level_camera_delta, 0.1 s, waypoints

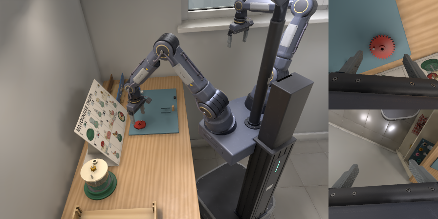R 395 664 1363, 0 100 0, -87 0 -50, 110. L -213 921 1024, 0 100 0, -48 0 -88, 88. Base. Camera 1001, -4 65 76, 100 7 0

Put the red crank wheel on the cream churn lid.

R500500500500500500500 L500513503500499500500 B500500499
